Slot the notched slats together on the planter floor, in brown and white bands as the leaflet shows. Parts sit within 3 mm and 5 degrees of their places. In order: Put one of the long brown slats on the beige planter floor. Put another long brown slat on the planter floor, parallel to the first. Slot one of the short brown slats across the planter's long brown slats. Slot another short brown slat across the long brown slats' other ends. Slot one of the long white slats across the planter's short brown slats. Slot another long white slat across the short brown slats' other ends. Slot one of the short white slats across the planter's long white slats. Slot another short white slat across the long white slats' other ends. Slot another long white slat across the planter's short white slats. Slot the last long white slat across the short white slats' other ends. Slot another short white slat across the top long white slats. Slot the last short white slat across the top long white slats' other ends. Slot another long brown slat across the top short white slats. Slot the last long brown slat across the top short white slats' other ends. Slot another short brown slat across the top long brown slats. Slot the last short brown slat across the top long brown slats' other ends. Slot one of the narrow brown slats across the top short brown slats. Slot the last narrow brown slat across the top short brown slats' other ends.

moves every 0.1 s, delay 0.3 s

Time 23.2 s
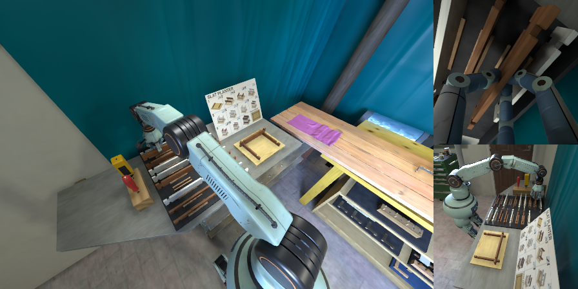C547 R419652382500600500439500580002t500485645i505504644m495504644e481570323 E464547

R549478502
R552484502
R553487502
R554490502
R555492502
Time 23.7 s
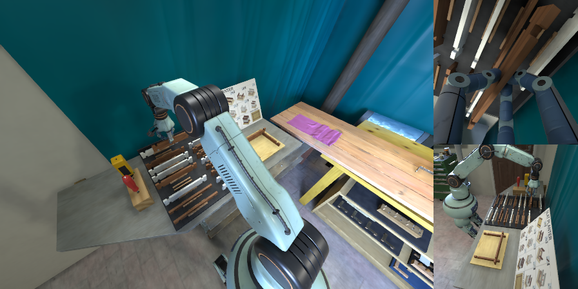C547 R443637383500600500439500579002t500485645i505504644m495504644e496547320 E464547

R554495502
R554496502
R555497502
R555498502499500498500
R553500502
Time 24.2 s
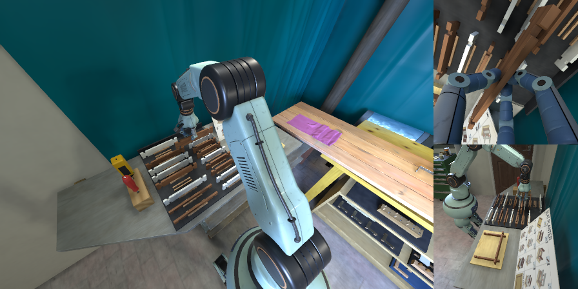C547 R473633385500600499439501579002t500485645i505504644m495504644e512533316 E464547

R555501502
R555501502
R554502503
R554503502
R555504502500499499500
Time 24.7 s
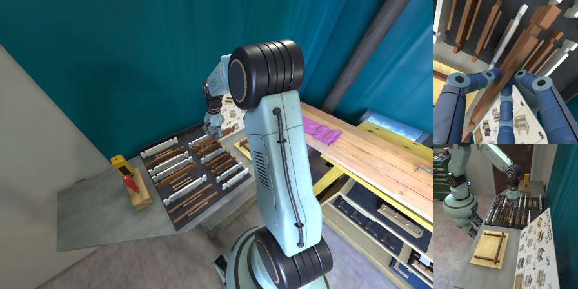C547 R503633386501600499439502579002t500485644i505504644m495504644e524527314 E464547

R555504503
R554505502
R553506502
R554507502
R554509502500500498500
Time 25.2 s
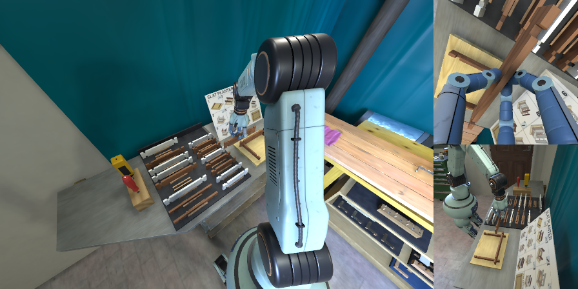C547 R534635388501600498439502579002t500485644i505504644m495504644e535526315 E464547

R554510503
R550511503
R543512502
R531511501
R517510501
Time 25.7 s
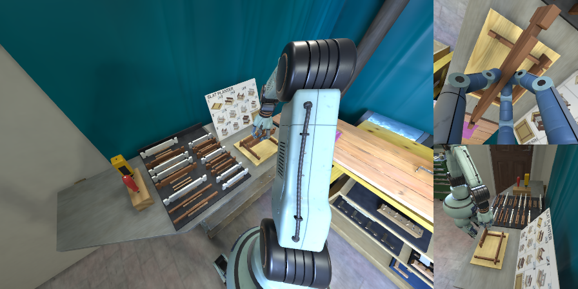C547 R563641390502600498438503579002t500485644i505504644m495504644e547529320 E464547

R506506500
hold
R500499500
hold
R500500501
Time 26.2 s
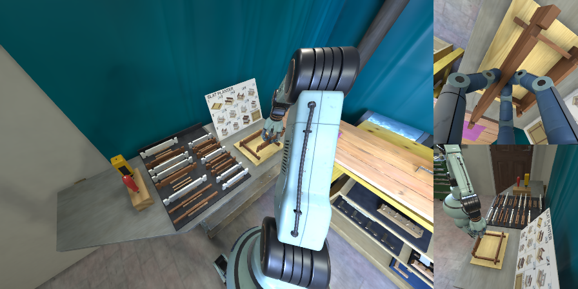C547 R572645390503600498439503579002t500485644i505504644m495504644e551531322 E464547

R500504501
R500510501
R499517501501500501500
R499521501502500501500
R500518501
R500512500
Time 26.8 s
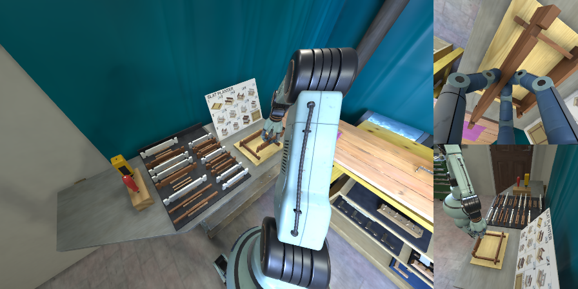C547 R572648391503600499439503579002t500485644i505504644m495504644e552533324 E464547

R500506500
R500502500
hold
hold
hold
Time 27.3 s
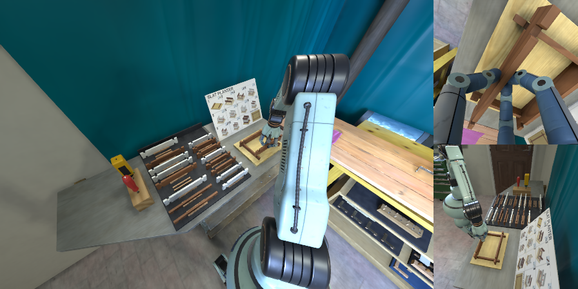C547 R572655391502600500438501579002t500485644i505504644m495504644e552536327 E464547

R500501500
R500502500
R500503499501500501500
R500504499
R500505500500500500500
R500505501
R500505501
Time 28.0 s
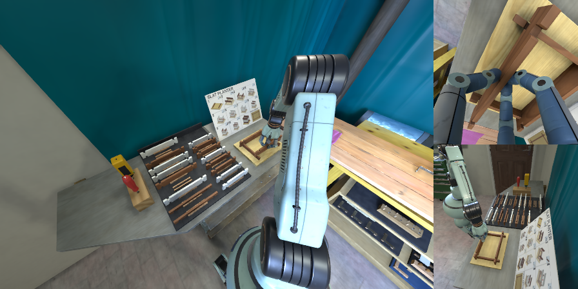C547 R572656391501600501439500579002t500485644i505504644m495504644e553536327 E464547

R500505500
R500505499
R500505500
R500505500
R500505500
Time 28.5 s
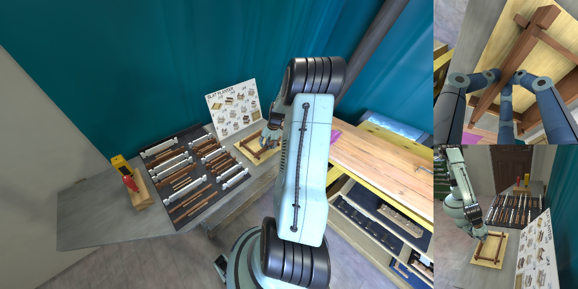C547 R572659391501600501438500579002t500485644i505504644m495504644e553537328 E464547

R500505500
R500505500
hold
hold
R500500500i471482471m530482471
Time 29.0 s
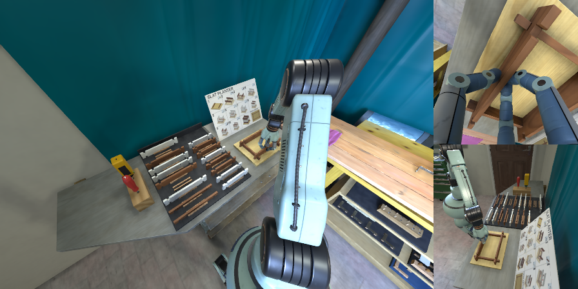C547 R572662391501600501438500579002t500485644i505504644m495504644e553539330 E464547

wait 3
Rt500516492i481488485m520488485
R500501500t500503499i496498498m504498498
Rt500498500i502501500m498501500
Rt500497500i504502500m496502500
hold
Rt500498500
hold
Rt500502500
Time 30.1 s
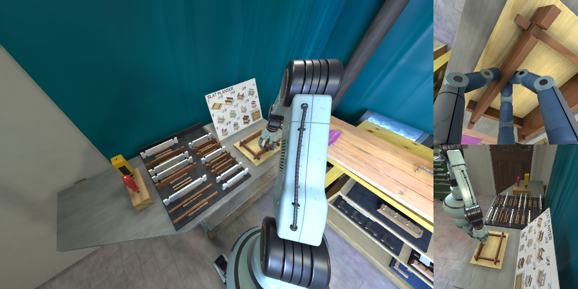C547 R572662391501600501438500579009t500482645i508506644m492506644e553539330 E464547

Rt500504500i499500500m501500500
hold
Rt500503499
hold
Ri500499500
Rt500502499m500499499
